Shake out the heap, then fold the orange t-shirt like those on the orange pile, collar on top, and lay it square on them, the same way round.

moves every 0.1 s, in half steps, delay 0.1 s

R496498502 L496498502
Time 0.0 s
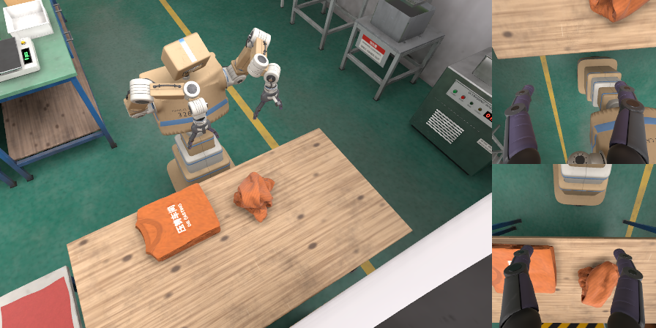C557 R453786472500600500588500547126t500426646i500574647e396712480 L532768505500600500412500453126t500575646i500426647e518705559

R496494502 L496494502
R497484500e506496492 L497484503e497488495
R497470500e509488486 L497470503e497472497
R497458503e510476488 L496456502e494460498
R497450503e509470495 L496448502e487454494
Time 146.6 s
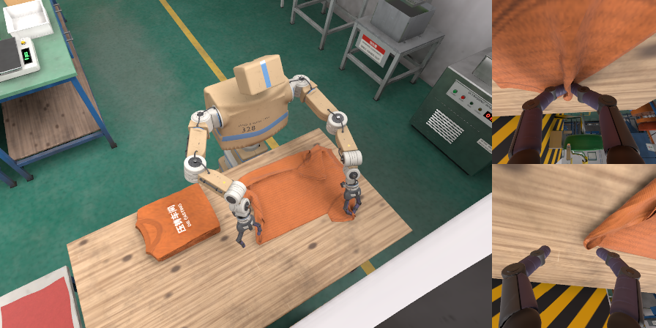C557 R512828366523593473575500566081t500450646i500548647e452755415 L642842406522586453591500542001t500501644i500484645e615770492

R505482538502464504500
R509490543502464504500
R517494550502462504500
R522494556502462504500
R527494560501462503500
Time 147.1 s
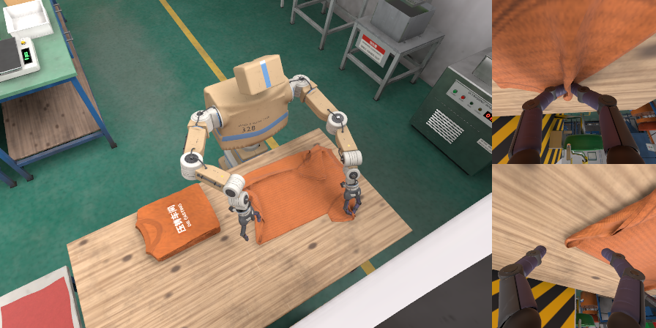C557 R515823376528595484549501587090t500447646i500553646e449752416 L641842406522586453591500542001t500501644i500484645e615770492

R531496565501464503500
R531496568502464504500
R535496570502462504500e528488503
R534496567501464503500
R537496571501464503500
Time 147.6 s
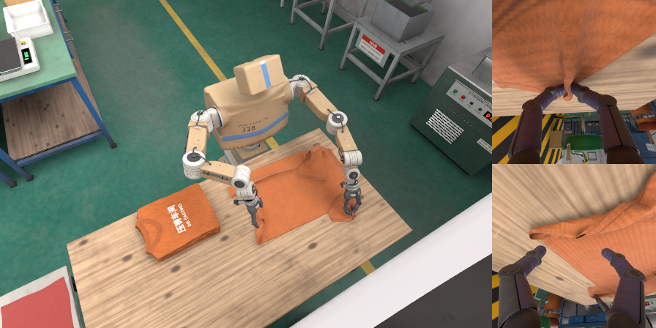C557 R523823393528596494517501599090t500447646i500553646e453750416 L641842406522586453591500542001t500501644i500484645e615770492

R533496569502464504500
R532498566502464504500
R530500563501464503500
R527506560501464503500
R524524557501464503500
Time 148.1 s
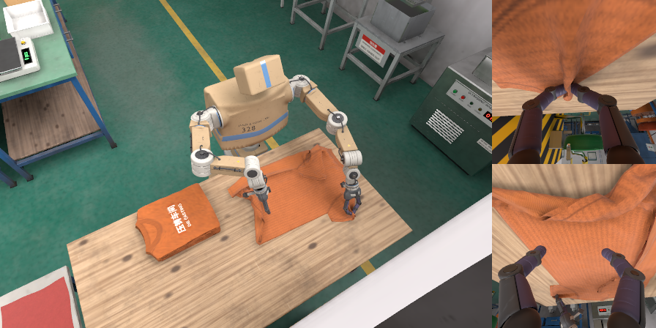C557 R532823411526597504483501599090t500447646i500553646e461748417 L642842406522586453591500542001t500501644i500484645e615770492

R522542553501468503500
R516542543499474502500
R511530528500482500500
R504516516
hold
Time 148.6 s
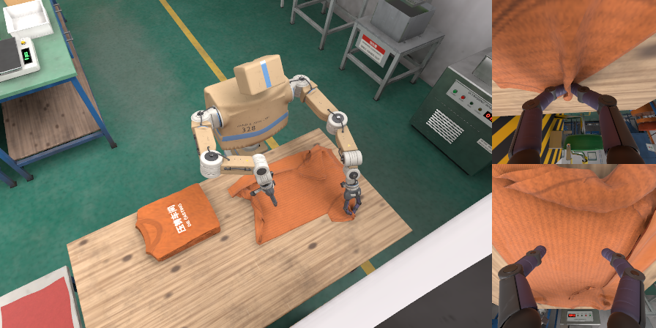C557 R537832423522597510458500591090t500447646i500553646e469752418 L642842406521586453591500542001t500501644i500484645e615770492

hold
hold
hold
hold
R500498500
hold
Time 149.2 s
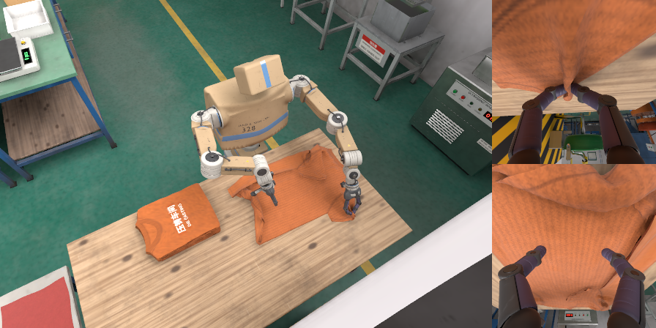C557 R537833423522597511457500590090t500447646i500553646e469753418 L642842406521586453591500542001t500501644i500484645e615770492

hold
hold
R496502502
R493510500
R487516499
R481520496
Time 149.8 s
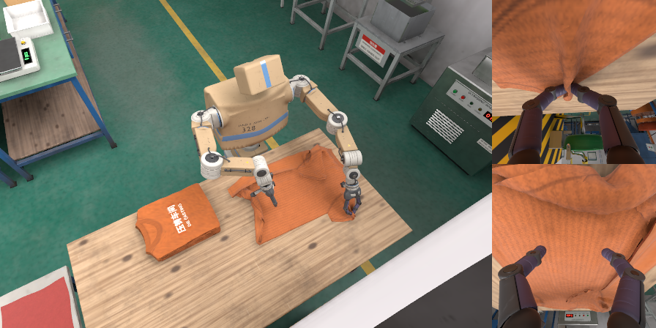C557 R537834423522597511457500590090t500447646i500553646e469754418 L642842406521586453591500542001t500501644i500484645e615770492

R480522495500498500500
R478520494
R475512492
R471506490
R470502489
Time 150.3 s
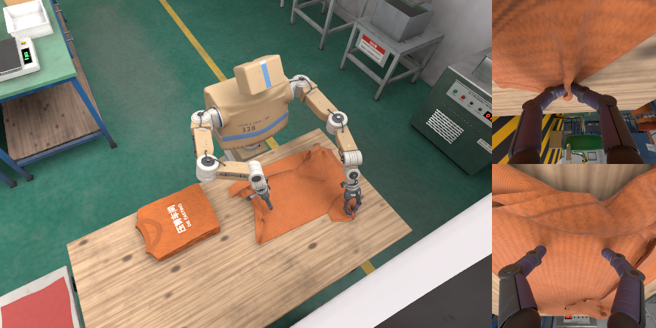C557 R531840421522597511456500590090t500447646i500553646e464757416 L642842406521586453591500542001t500501644i500484645e615770492

R471500487
R472498488
R472496488
R471496487e478494498
R471498487e478496498
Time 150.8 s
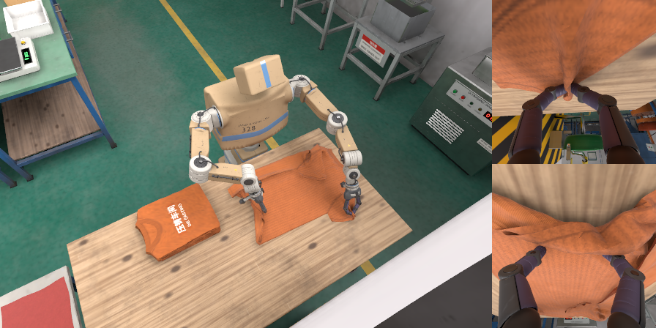C557 R523840417522597511456500590090t500447646i500553646e457757415 L642842406521586453591500542001t500501644i500484645e615770492

R471498487e478498498
R472498488
R472496488
R471498487
R471496487
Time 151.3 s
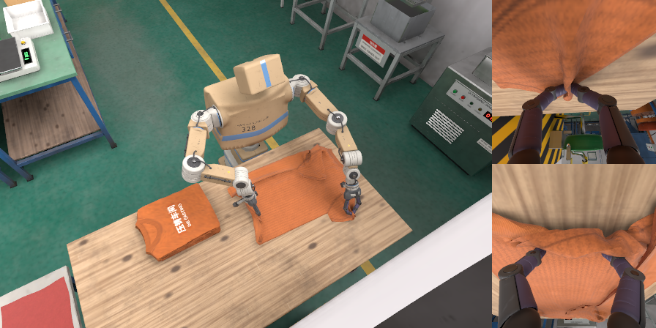C557 R516840413522597511456500590090t500447646i500553646e450757415 L642842406522586453591500542001t500501644i500484645e614770492

R471496487
R472498488
R474498489
R477498491
R483496494
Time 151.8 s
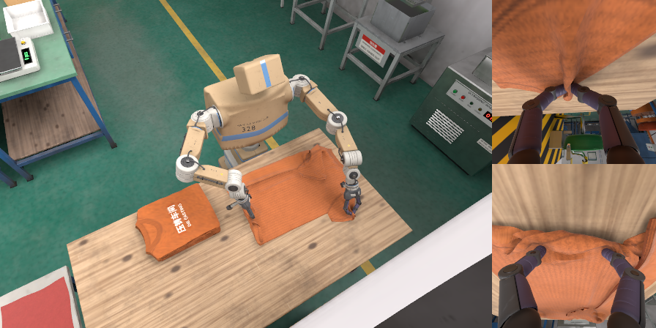C557 R508840409522597511456500590090t500447646i500553646e443757415 L642842406522586453591500542001t500501644i500484645e614770492

R490496497
hold
R501498503
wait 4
R501498503
hold
hold
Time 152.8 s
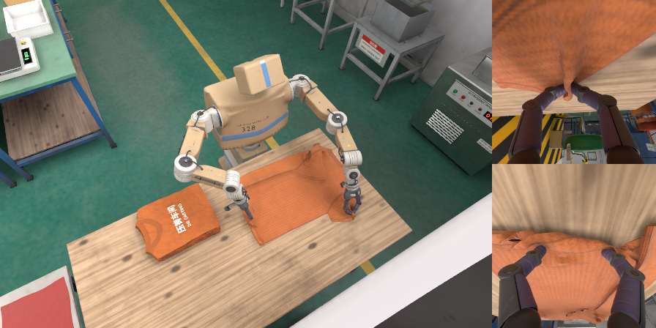C557 R507840408522597511456500590090t500447646i500553646e442757416 L641842406522586453591500542001t500501644i500484645e614770492

hold
R494496499t500509500i500493500
R486496496t500515500i500487500
R477496491t500513500i500487500
R472496488498500499500t500506500i500488500
R469496486i500494500
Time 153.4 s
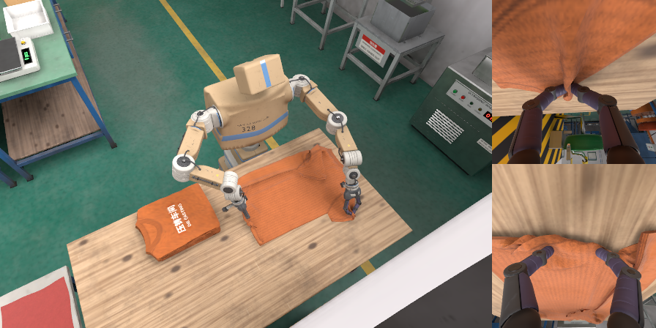C557 R504840406522597511456500590065t500460646i500542646e440757416 L642842406522586453591500542001t500501644i500484645e614770492

R468496488t500502500i500495500
R471496487t500504500i500495500
R471494487t500505500
R475490487499504502500t500501500i500499500
R479484488499508502500t500514497i500480496
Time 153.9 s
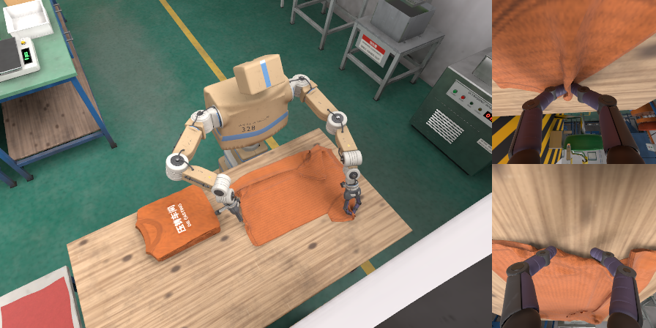C557 R495839402522597510457500590053t500464646i500534646e433757417 L641842406522586453591500542001t500501644i500484645e614770492

R491474488500510500500t500501500i500499500
R500468488500512500500t500500501
R506468487500512500500t500495501
R508468486500512500500
R508470486500514500500
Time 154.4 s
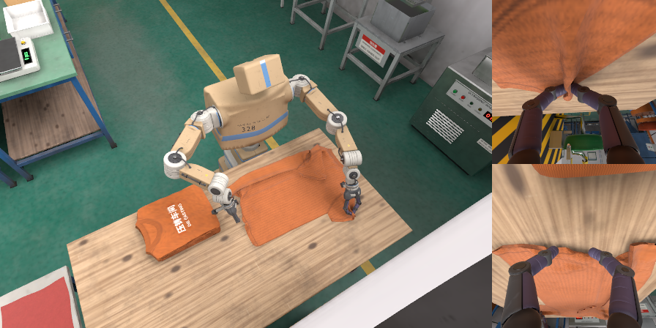C557 R494833398523597508466500594048t500467646i500532646e431754418 L641842406522586453591500542001t500501644i500484645e614770492

R510470483500518500500
R515472483499520497500e516482500
R517474484500520496500e516484500
R520476486500520496500e515494498
R523478486499522497500
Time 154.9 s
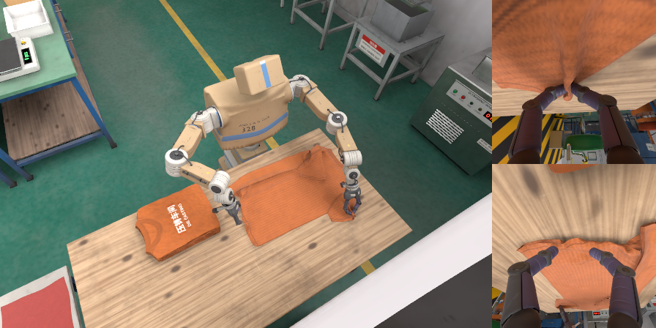C557 R498826393526596504482500598050t500467646i500533646e434750419 L641842406522586453591500542001t500501644i500484645e615770492

R524480487499520497500
R524480487499518497500
R527482486499518497500
R529486487499518497500
R531488488500518496500
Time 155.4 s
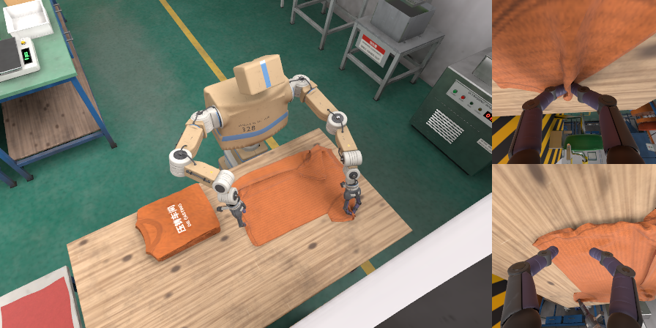C557 R504822388529596499500501600050t500467646i500533646e438749418 L641842406522586453591500542001t500501644i500484645e615770492

R528490489500518496500
R523492493499514497500
R516494496498508499500
R508494498
R502496501500502500500
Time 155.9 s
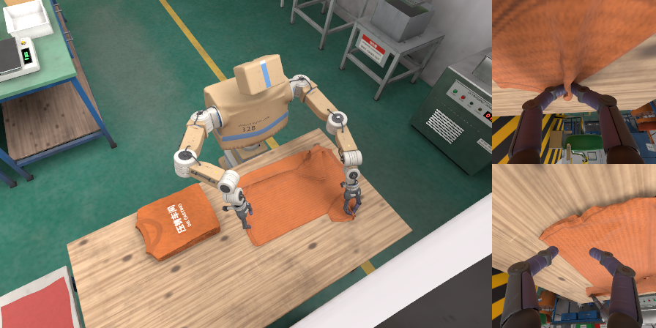C557 R511820385531595496512500599050t500467646i500533646e443749417 L641842406522586453591500542001t500501644i500484645e615770492

hold
hold
hold
R505498499498506499500t500505500i500495500
R510498492498514499500
R514498488498524499500t500505500
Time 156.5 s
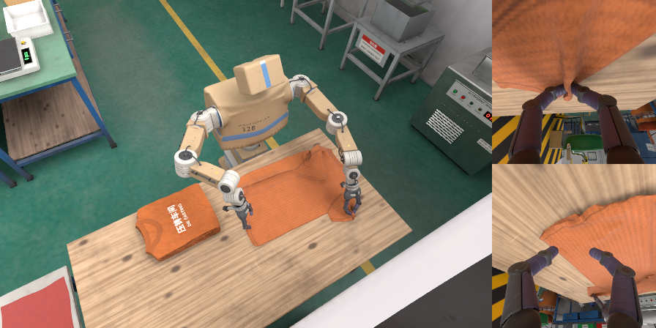C557 R511820384531595495514501599048t500467646i500532646e444749417 L641842406522586453591500542001t500501644i500484645e615770492

R517500484499532497500t500505500i500495500
R519504484499536497500t500501500i500499500
R518506483498534499500t500509498i500486497
R518506483498534499500t500502500i500498500
R517508484499534497500t500510498i500487497
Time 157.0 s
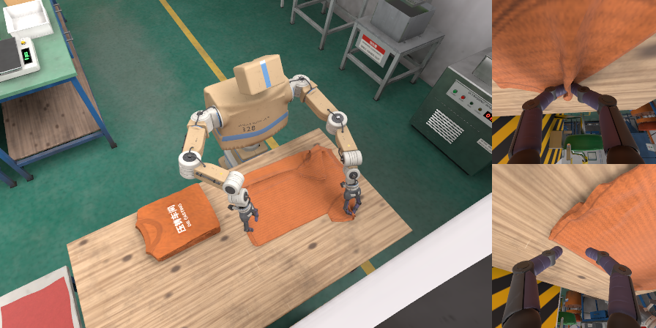C557 R515822379529595486541501591034t500474646i500525646e448751416 L641842406522586453591500542001t500501644i500484645e615770492

R515512486499534497500t500498501i500504501
R514514485497534498500i500504501
R513514487497536498500
R512516488498536499500
R510518487498534499500
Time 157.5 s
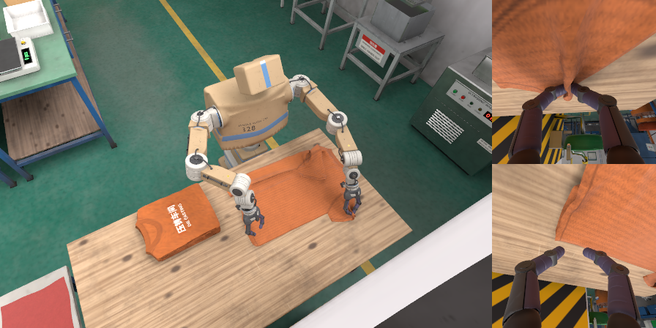C557 R519825374525594476568500573030t500476646i500523646e455754416 L641842406522586453591500542001t500501644i500484645e615770492

R510524487498534499500
R510534487498530499500
R509544489498526499500
R504540493498518499500
R502530497498510499500
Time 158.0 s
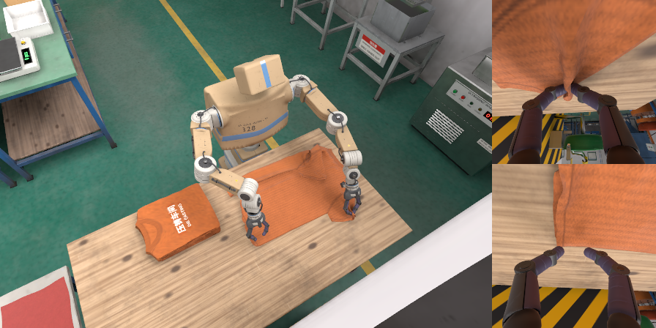C557 R522834370518594469586500551031t500476646i500524646e463759416 L642842406522586453591500542001t500501644i500484645e615770492

R500516500
hold
hold
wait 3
R499500502
R499502502
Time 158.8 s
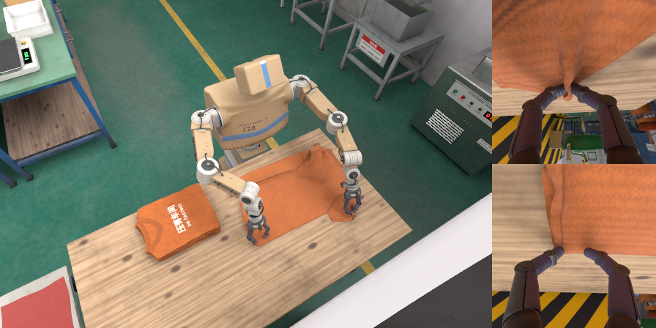C557 R523839369517593468588500547031t500476646i500524646e464762416 L642842406522586453591500542001t500501644i500484645e615770492

R500504504
R500504504
R498504503
R499504502
R499504502
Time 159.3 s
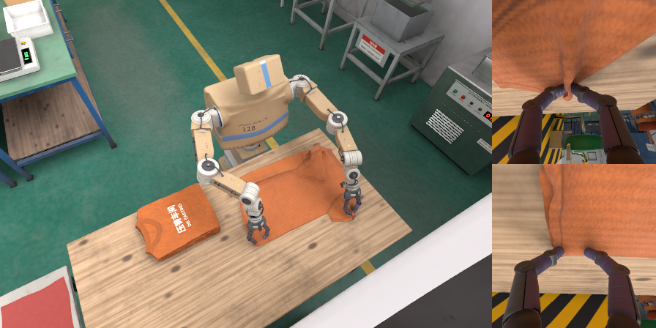C557 R523840369517593468588500547031t500476646i500524646e464763416 L642842406521586453591500542001t500501644i500484645e615770492

R498504503
R498504503
R498496503 L499496506
hold
R499498502t500499500
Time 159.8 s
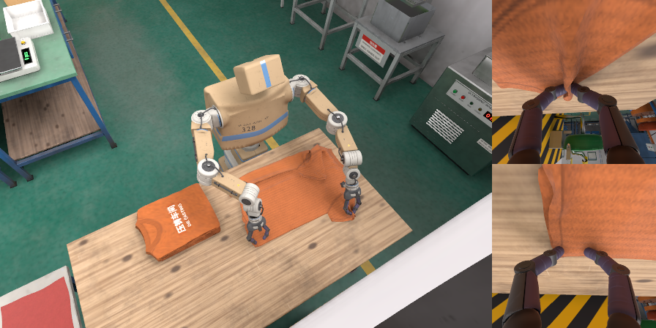C557 R523841369517593468588500547031t500476646i500524646e464764416 L642841406521586453591500542001t500501644i500484645e615770492

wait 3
L497498505
Ri500500501
R498500503
R499500502t500499501
R499500502
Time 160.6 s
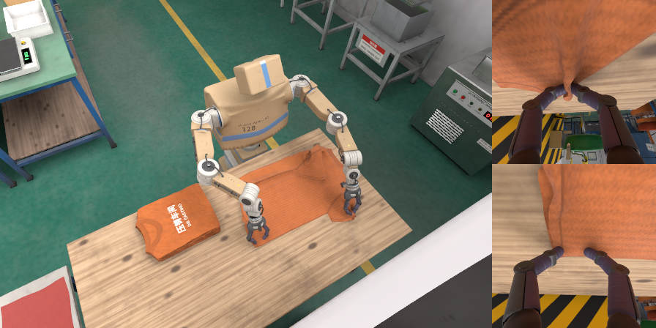C557 R523841369517593468588500547031t500475646i500523647e464764416 L642841406522586453591500542001t500501644i500484645e614770492

hold
Ri500501500
R499502502
hold
Rt500501500i500499500
Rt500506500i500495500
hold
Rt500506500i500495500
Rt500506500i500495500
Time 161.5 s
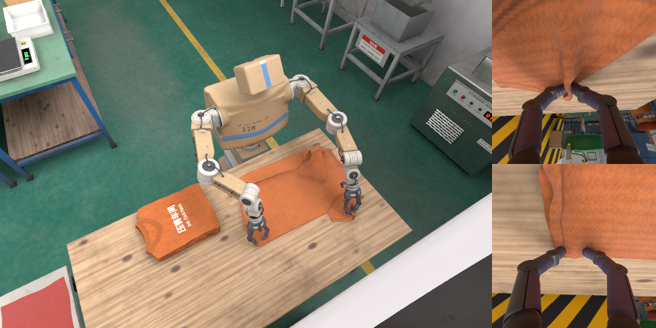C557 R523841369517593468588500547024t500480646i500520647e465764416 L642841406522586453591500542001t500501644i500484645e614770492

Rt500505500i500495500
Rt500505500i500495500
Rt500505500i500495500
Rt500505500i500494500
Rt500505500i500494500
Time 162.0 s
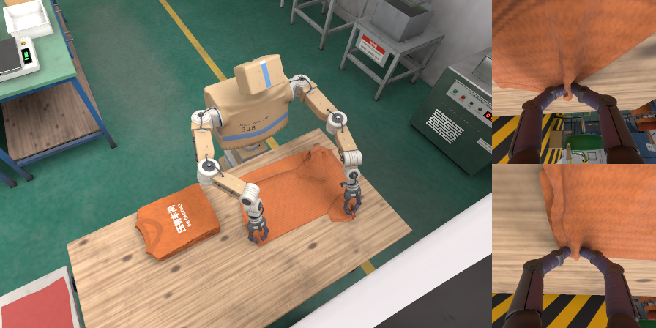C557 R523841369517593468588500547012t500488646i500516647e465764416 L642841406522586453591500542001t500501644i500484645e614770492

Rt500505500i500494500
Rt500505500i500494500
Rt500505500i500493500
Rt500506499i500498499
Rt500507499
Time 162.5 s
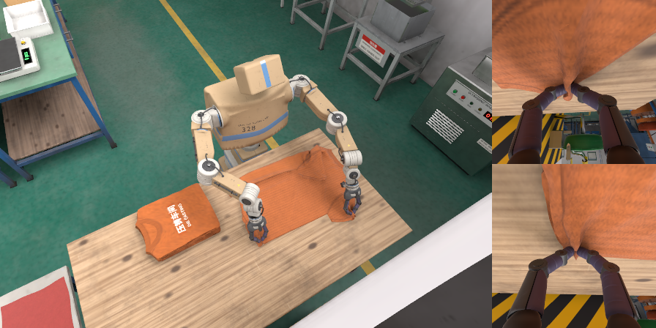C557 R523841369517593468588500547002t500493647i500511648e465764416 L642841406522586453591500542001t500501644i500484645e614770492

Rt500510495i500484493
Rt500521487i500466481
Rt500530478i500452465
Rt500532476i500451462
hold
hold
Ri500451463
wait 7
R496504502
hold
hold
R497498505500502500500 L495488509
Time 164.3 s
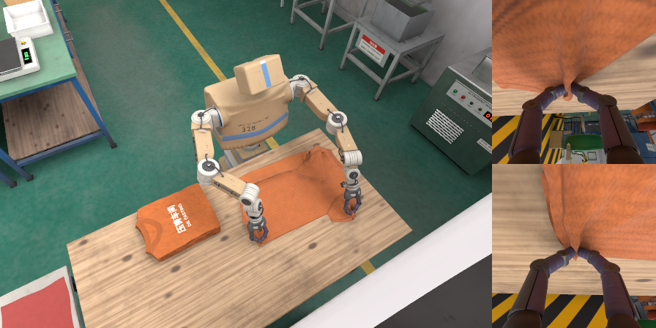C557 R523841369517593468588500547000t500496646i500512647e464764416 L642841406522586453591500542001t500501644i500484645e614770492

R496490507498502499500 L493474512498500499500
R495480509497500498500 L492458516497500498500
R494474510495500497500 L489450522497500498500
R494472513495500497500 L487446525
R494474513495500497500 L485450528497500498500
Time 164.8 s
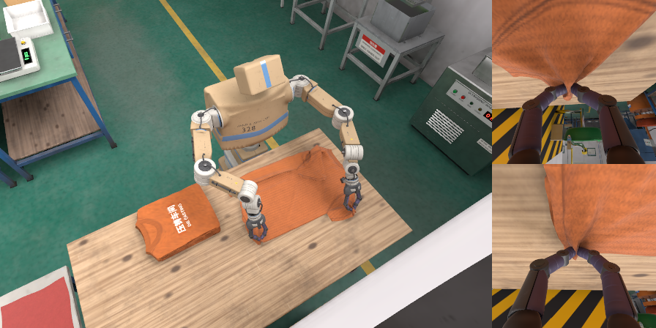C557 R522838370519592465589500546000t500495646i500512647e461762415 L640833409523584451591500542001t500501644i500484645e621765497

R494474513495500497500 L484452530
R493476515493502496500 L485454533498502499500
R492480516494500499500 L482456534
R491484515494500499500 L481458535500504500500
R491484518495500497500 L482460538500506500500
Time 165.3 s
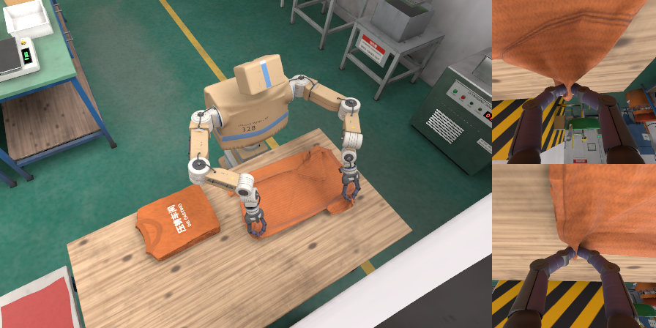C557 R521832373521589460589500546000t500495646i500512647e456760415 L636821417523583449591500541001t500501644i500484645e629759505

R491484518495500497500 L482462538
R491484518497500498500 L478464540500504500500
R490486520497500498500t500532477 L477468542502506501500e512472523
R489488522495500497500 L478472545e511466528
R489490522495500497500e487488502 L477476547502504501500e512468531
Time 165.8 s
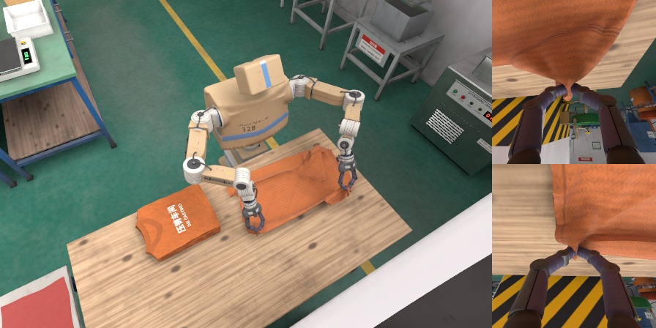C557 R519829378523587456589500546000t500495646i500512647e451759415 L631812427521583448593500537001t500501644i500484645e634754512

R488494523495500497500e489486503 L474482547502506501500e511476528
R488496523e490490501 L474490547502508501500e509474528
R488498523497500498500e490496501 L474496550503508502500e507474527
R488498523497500498500 L473498552508510502500
R488498523497500498500 L474500550508510502500e506490520
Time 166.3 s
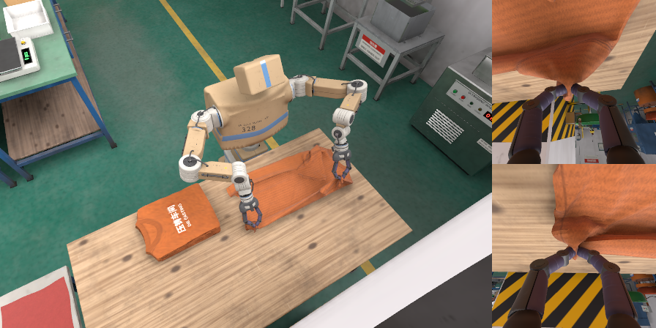C557 R516828383525584453589499546000t500495646i500512647e447756415 L624809440517584448595500531001t500501644i500484645e638746521

R487498525497500498500e495494501 L474504550508510502500e504484521
R487498525e496488502 L476506548508510502500e504486521
R486500524497500498500e496488502 L473504549508510502500
R487500522 L473506549508510502500
R488500523496500500500 L474508547508510502500e506494518
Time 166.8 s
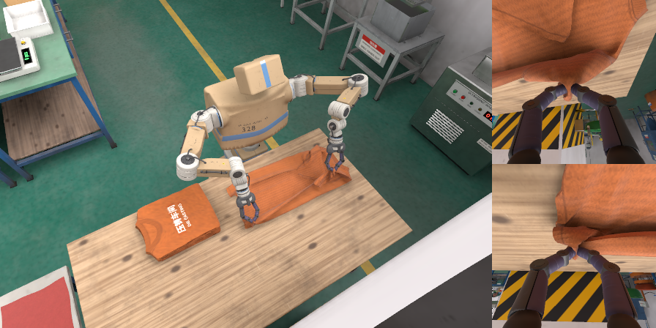C557 R513828389527582450589499546000t500495646i500512647e444754416 L617811453511587452598500522001t500501644i500484645e639743528

R488502523 L477510547508510502500e501488517
R488504523498498499500e497496501 L477514547509510501500e502492515
R487506522e495496501 L476522544509510501500
R488506521500498500500e497498501 L478526540509508501500
R490510520500496500500e497498501 L479532539511508502500
